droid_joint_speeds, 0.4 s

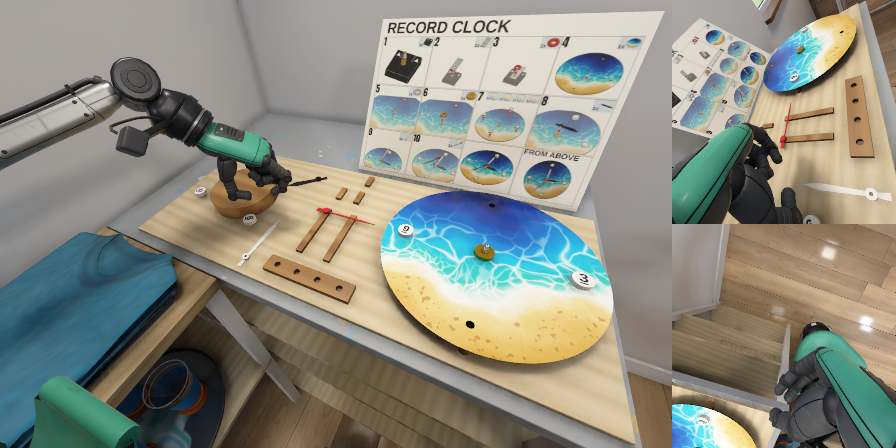R joints 127 124 -94 132 -66 91 -51, 338 -346 117, 40 82 -40, -17 -37 -92, 14, tips 15 32 125, 21 62 126, 4 62 126, -12 61 122, -28 64 109. L joints 109 89 -89 111 117 -67 -43, 468 318 80, 1 -1 -100, -48 88 -1, 18, tips 17 -23 106, 17 -70 108, 7 -43 74, -10 -40 66, -22 -39 60. Torso joints 151. Base. Head 23 32. Camera 190 35 370, 62 33 -71, 38 -92 -10

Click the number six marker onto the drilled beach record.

[0.00, 0.00, 0.00, 0.00, 0.00, 0.00, 0.00, 0.85, 0.000, 0.000, 0.000, 0.000, 0.000, 0.000, 0.000, 0.000, 0.000, 0.000, 0.000, 0.000, 0.000, 0.000, 0.000, -0.15, -0.04, -0.05, -0.38, 0.23, -0.21, -0.77, 0.81, 0.000, 0.000, 0.000, 0.000, 0.000, 0.000, 0.000, 0.000, 0.000, 0.000, 0.000, 0.000, 0.000, 0.000, 0.000, 0.000, 0.000, 0.000, 0.000, 0.00, 0.00]
